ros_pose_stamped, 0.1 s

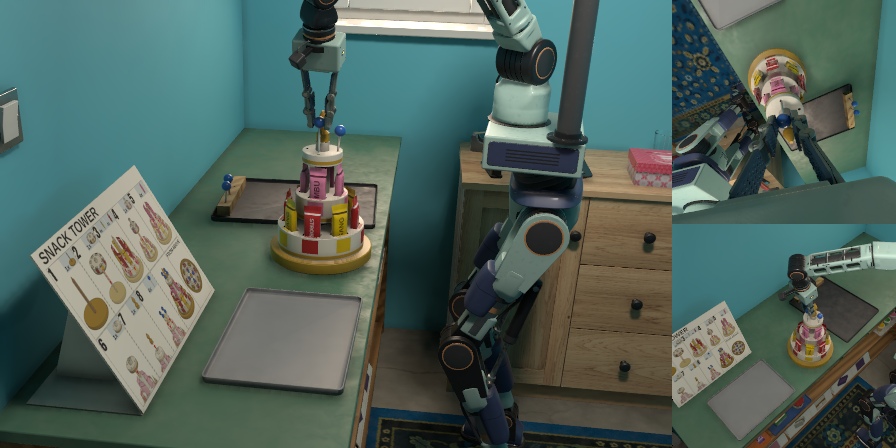R 428 364 1090, 5 -27 -96, 100 2 5, 23. Base. Camera 4 1904 1518, 22 -90 -39, -97 -25 2
pose: {position: {x: 0.4279, y: 0.3642, z: 1.0897}, orientation: {x: 0.696, y: 0.705, z: -0.079, w: 0.114}}
gripper: {position: 0.0230}
base: {forward: 0.0000, left: 0.0000, turn_left: 0.000}

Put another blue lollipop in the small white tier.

pose: {position: {x: 0.4278, y: 0.3634, z: 1.0865}, orientation: {x: 0.696, y: 0.706, z: -0.076, w: 0.110}}
gripper: {position: 0.0185}
